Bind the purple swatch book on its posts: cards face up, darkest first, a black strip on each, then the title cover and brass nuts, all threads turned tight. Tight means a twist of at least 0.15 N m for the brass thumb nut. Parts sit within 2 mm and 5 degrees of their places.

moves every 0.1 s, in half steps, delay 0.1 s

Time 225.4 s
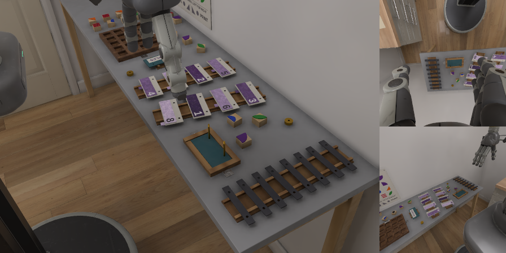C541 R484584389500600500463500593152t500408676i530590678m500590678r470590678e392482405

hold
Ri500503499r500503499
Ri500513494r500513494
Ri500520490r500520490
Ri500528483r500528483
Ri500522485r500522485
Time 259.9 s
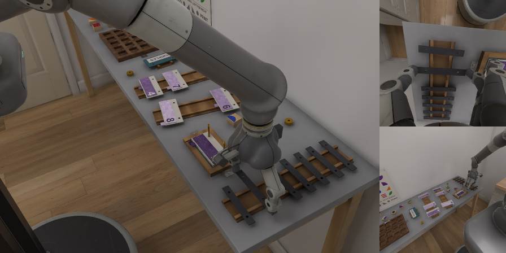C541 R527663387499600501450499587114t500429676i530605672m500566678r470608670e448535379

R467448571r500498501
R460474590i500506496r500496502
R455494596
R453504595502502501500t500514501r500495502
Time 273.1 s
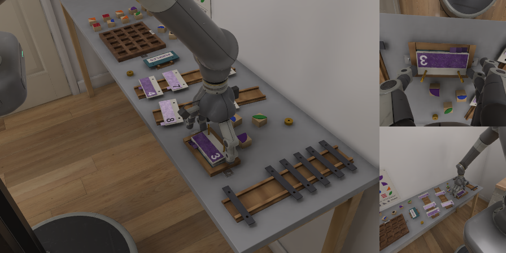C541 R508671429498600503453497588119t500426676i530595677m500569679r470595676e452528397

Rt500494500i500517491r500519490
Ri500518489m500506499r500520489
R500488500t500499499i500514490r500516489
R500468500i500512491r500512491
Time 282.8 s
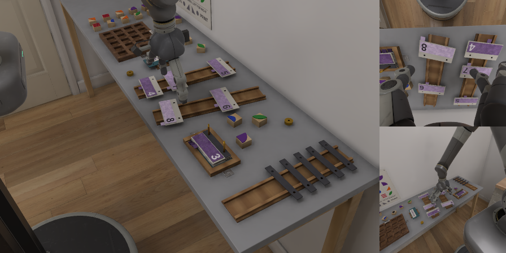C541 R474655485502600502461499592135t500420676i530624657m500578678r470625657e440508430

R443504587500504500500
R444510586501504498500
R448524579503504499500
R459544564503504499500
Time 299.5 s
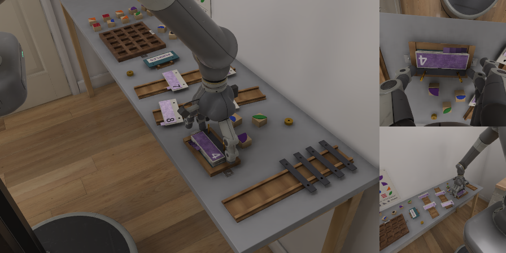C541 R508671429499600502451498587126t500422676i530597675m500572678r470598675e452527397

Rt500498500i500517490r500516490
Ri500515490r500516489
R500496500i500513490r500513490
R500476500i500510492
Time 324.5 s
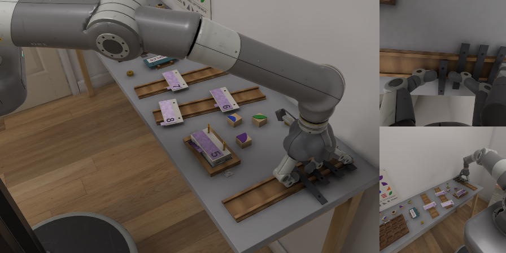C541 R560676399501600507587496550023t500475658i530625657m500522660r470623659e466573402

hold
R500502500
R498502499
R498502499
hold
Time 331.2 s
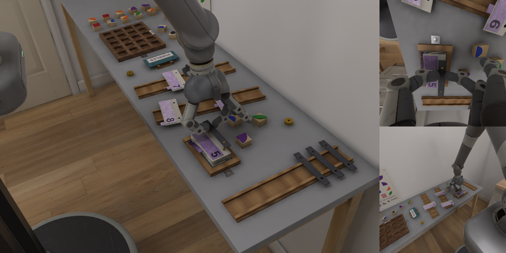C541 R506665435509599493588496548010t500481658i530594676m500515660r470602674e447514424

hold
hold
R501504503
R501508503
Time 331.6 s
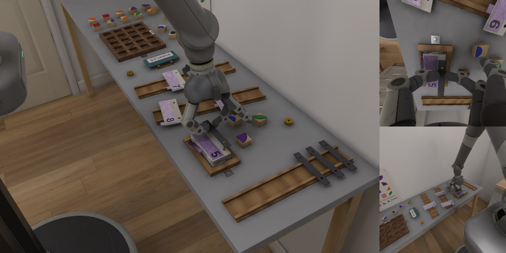C541 R506665435509599493588495548010t500481658i530594676m500514660r470603674e447515424

R500510500
R500508500
R498506499
hold
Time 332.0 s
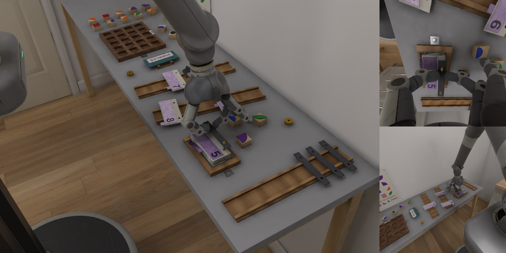C541 R506666435509599493588495548010t500481658i530594676m500514660r470603674e447515424

hold
hold
hold
hold
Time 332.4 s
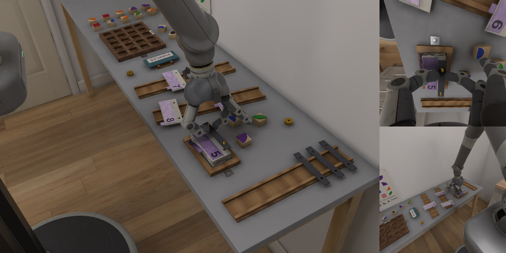C541 R506667435509599493588495548010t500481658i530594676m500514660r470603674e448516424

hold
R501502498
hold
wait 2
R499500502
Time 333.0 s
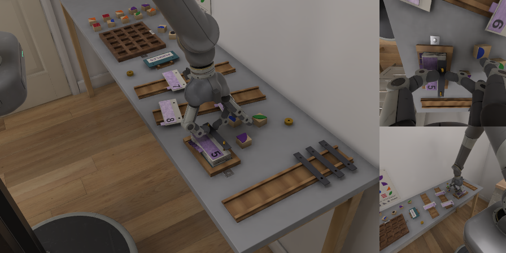C541 R506667435509599493588495548010t500481658i530594676m500514660r470603674e448516424

R499502502
R500510500
R500516500
R500512500
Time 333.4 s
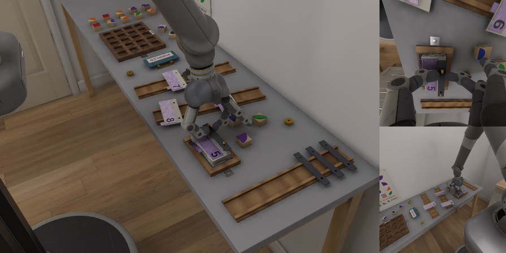C541 R506670435509599493588496548010t500481658i530594676m500514660r470603674e449517425

hold
hold
Rt500503499m500495498r500504497
Rt500501500m500498499r500502499
Rt500499500m500501500r500501500
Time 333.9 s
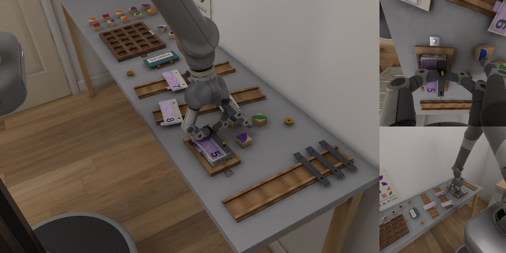C541 R506670435509599493588495548010t500480658i530594676m500514660r470602674e449518425

Rt500498500m500503500
Rt500496500m500504500
Rt500493499i500512494m500509500r500509494
Ri500517491r500513491
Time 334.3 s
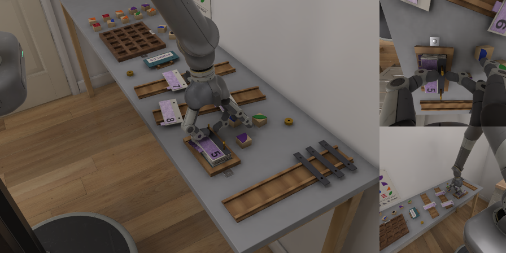C541 R506670435509599493588495548016t500478658i530594676m500517660r470603673e449518425

Rt500496500i500521488
Rt500499500i500515490r500511492
Ri500512491r500510492
R500498500i500509493r500508493
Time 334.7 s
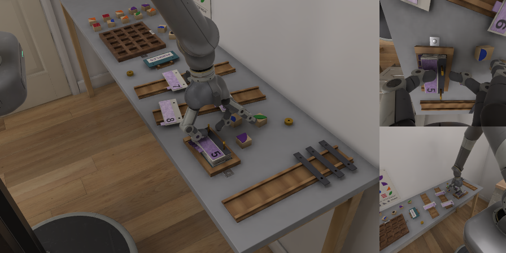C541 R506670435509599493588495548027t500474658i530616663m500524660r470617663e449518425

R500488500r500505495
R500476500i500504497
R500456500r500505496e478472485
R501440498r500505496e470464483
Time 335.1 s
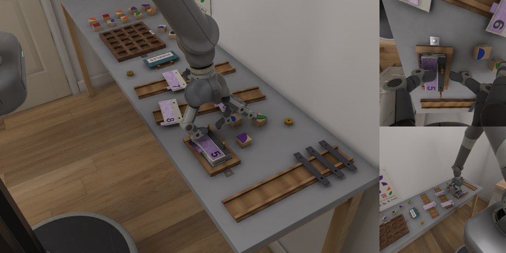C541 R506666435509599493588495548027t500474658i530625657m500524660r470619662e446514423

R501440498e468464487
R500450500e474472490
R499472502e485484494
Re496494500
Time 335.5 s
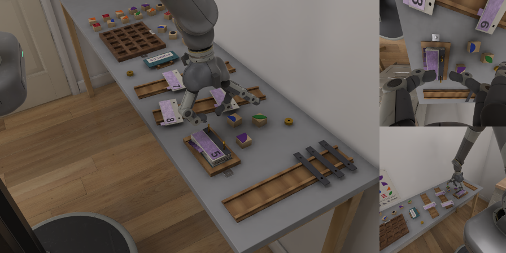C541 R506654435510599493588495548027t500474658i530625657m500524660r470624657e441508421

R500500500
hold
Rt500496500m500504500
Rt500488502m500513503
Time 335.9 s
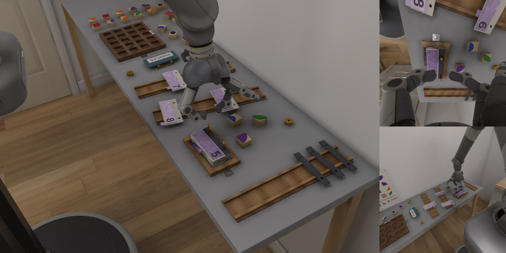C541 R506654435509599493588495548027t500474658i530625657m500524660r470625657e441508421

Rt500485509m500521516
Rt500476518m500523517
Rt500470516m500525513
Rt500468509m500525504
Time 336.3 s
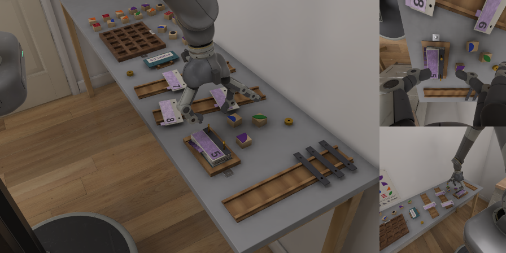C541 R506654435509599493588495548070t500455670i530625657m500548675r470625657e441508421

Rt500470503m500527501
Rt500474500m500527500
Rt500479499m500522500
Rm500514500
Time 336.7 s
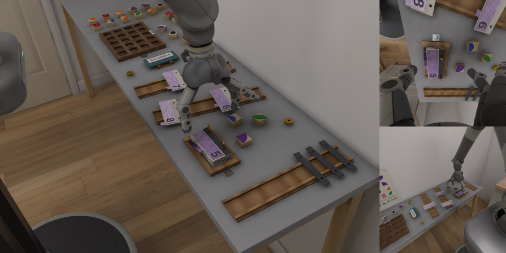C541 R506654435509599493588495548139t500418677i530625657m500581678r470625657e441508421

Rm500506500
Rt500496499
R501500503500498500500t500503500m500495500
R506500522500484500500t500511500m500488500
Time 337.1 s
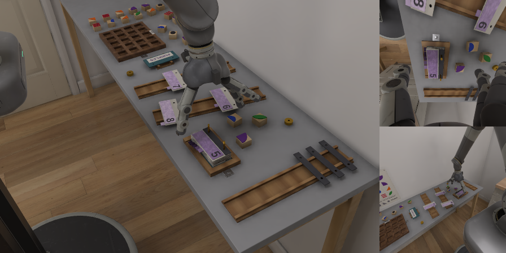C541 R506654435509599493588495548152t500408676i530625657m500591678r470625657e441508421

R513502546502466501500m500489500
R520502574501448503500t500502500i500499501m500498501r500499500
R528502592501434503500t500499499i500499500m500499499r500500499
R531502600501426503500t500501499m500498499r500501499
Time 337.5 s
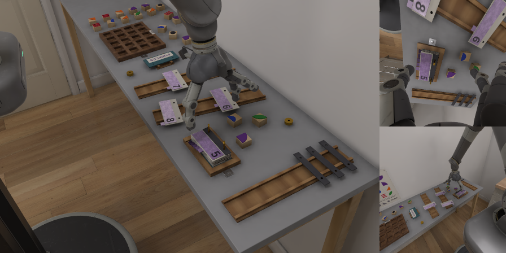C541 R510654447509599496569496573141t500417676i530625657m500581679r470623658e445512423

R530504602502424505500i500501499m500497499
R531506603502424505500t500503501i500503497m500498501r500500501
R531510600500426504500t500506501i500501499m500492502r500494505
R527528591499428502500t500501500i500505496m500500499r500499500
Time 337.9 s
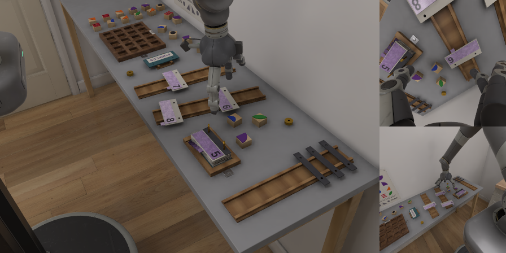C541 R517655470506600501517498598135t500419676i530621660m500578679r470625657e453523426

R522548579499430502500i500505496m500502499r500501499
R514556549499448502500
R506552522502470501500m500502500
R502530504503486499500
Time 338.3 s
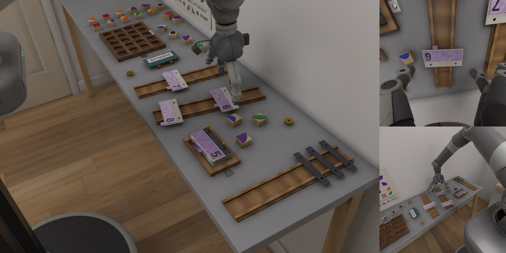C541 R521665484502600502473499596134t500420676i530624657m500578678r470625657e460537432

R500508500501496498500
R500500500
hold
R501502498t500501500
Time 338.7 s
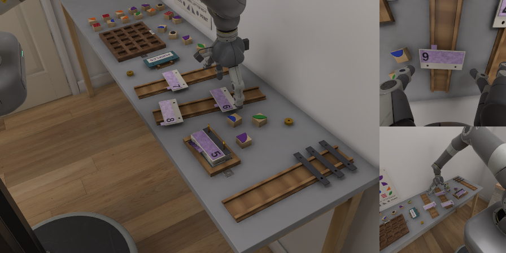C541 R521668484503600502469499595135t500420676i530625657m500578678r470625657e460538432

R500516500500500500500t500504501i500498502m500495501r500498502
R501530503500498500500t500502500i500499500m500498500r500500501e511526497
R501534503t500503501i500499501m500496501r500499501e510526499
R503526499t500506501i500496503m500492502r500496504
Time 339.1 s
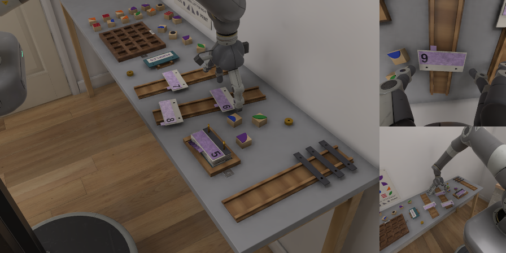C541 R521672485503600503468498595130t500422676i530623659m500575679r470625657e462542432

R500512500t500499500i500503498m500498500r500500499
Rt500498499i500504496m500503499
R500500500t500497499i500505496
Ri500505496
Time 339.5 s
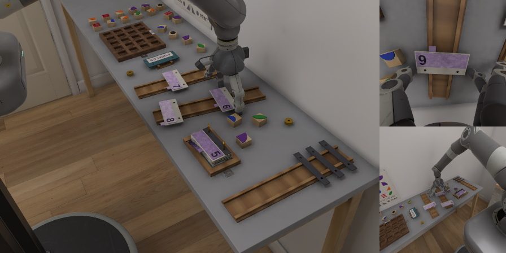C541 R521675485503600503468499595128t500423676i530621660m500574679r470623658e462543432

Rt500505500i500503497m500497500
Rt500507500m500489500r500501500
hold
Rt500506500m500496500
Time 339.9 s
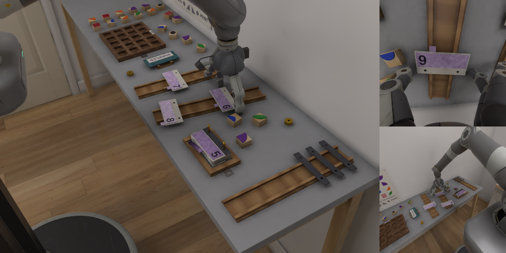C541 R521675484503600503468499595119t500426676i530622660m500569678r470625656e462543432

Rt500499500m500497500r500499501
Rt500507501i500501499m500486501r500496503
Rt500514502i500497503m500473500r500493506
Rt500518502i500493505m500472500r500493506
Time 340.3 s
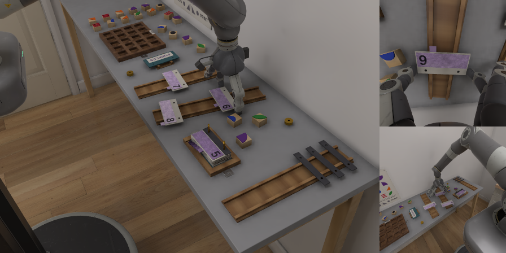C541 R521675485503600503468499595115t500427676i530620661m500566678r470623659e462543432

R498498499t500520502i500492506m500470499r500492506
R498486499t500522501i500492506r500492506
R501468498t500521501i500492505m500472499r500492506
R500442496500498500500t500519501i500493505m500474499r500492505
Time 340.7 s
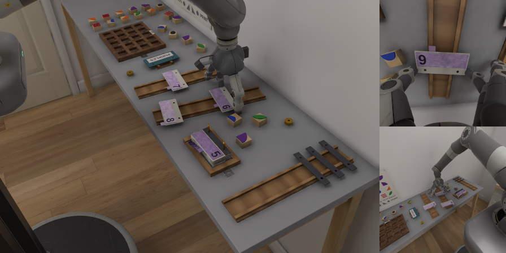C541 R521673484503600503468499595113t500428676i530612668m500565678r470613666e461541432

R496426486499494502500t500517501m500475500r500492505
R491428458499492502500t500516501i500495503m500477500r500492505
R485444429501492503500t500515501i500499500m500478500r500492505
R481470409501492503500i500501499m500479500r500493504
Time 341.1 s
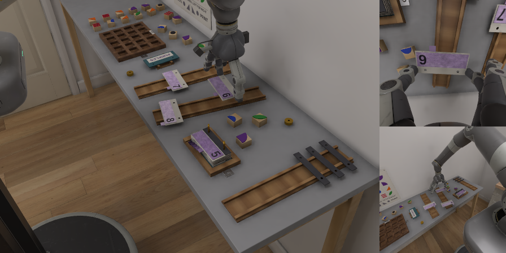C541 R519657476502600503463499593114t500428676i530604673m500565678r470603673e456529424

R478492400498492503500t500514501i500499500r500496502
R478502400498492503500i500496502m500480500
R478502400499492502500r500498500
R475502398499492502500t500519501i500495502m500472499e480484434
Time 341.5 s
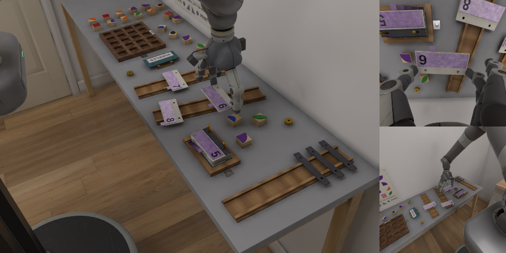C541 R515656457501600502458499591114t500428676i530602673m500565678r470599675e451522410

R477504399499492502500t500521501i500496502m500470499r500497501
R482508407498492503500i500496502r500497501
R484512419498492503500i500496502m500469498
R488518445i500497501
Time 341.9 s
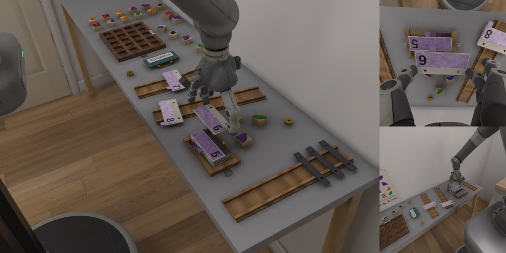C541 R509658434499600502452498587114t500428676i530597676m500565678r470595676e447520398

R493520468
R496514486i500499500m500470499
R499504497
hold
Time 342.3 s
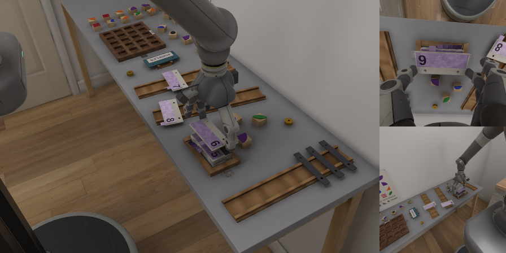C541 R508661429499600501451498587113t500428676i530595676m500565678r470594676e447521396

hold
R502502501
R503506502501502498500
R502510501
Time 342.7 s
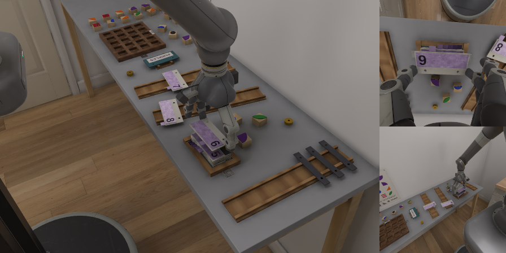C541 R509661429500600501452499588113t500428676i530595676m500565678r470594676e447522396

R499514502
R499514502
R500512500
hold
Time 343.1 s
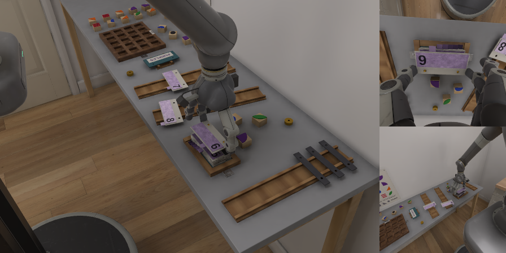C541 R509664430500600502452498588113t500428676i530595676m500565678r470594676e449523396

hold
hold
hold
R498500499
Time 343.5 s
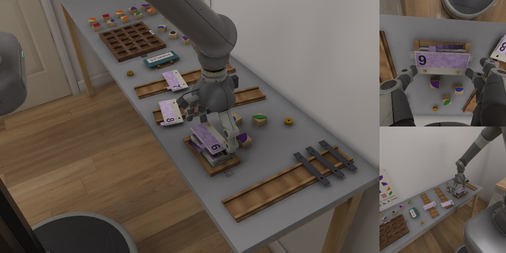C541 R509664430500600502452499588113t500428676i530595676m500565678r470594676e449523396

hold
R500502500
hold
R500502500
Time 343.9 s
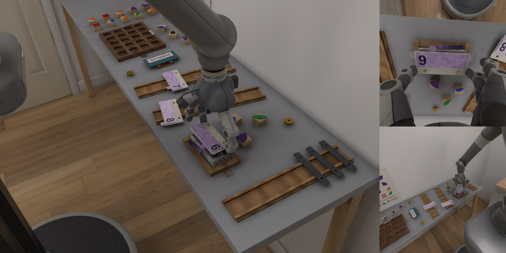C541 R509664430500600502452499588113t500428676i530595676m500565678r470594676e449523396

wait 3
R500500500
hold
hold
R500510500
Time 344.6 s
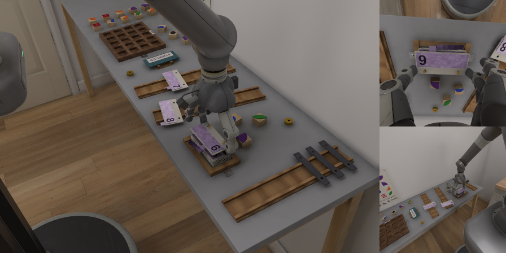C541 R509664429500600502452498588113t500428676i530595676m500565678r470594676e449524396

R500518500
R500520500
R500516500
R500508500
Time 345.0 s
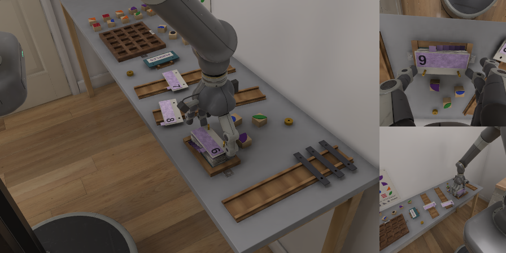C541 R509668429500600502452498588113t500428676i530595676m500565678r470594676e451526396

hold
R500500500
hold
Rt500516501m500477500
Rt500505501m500492501
Rt500499500m500501500
Rt500498500m500502500
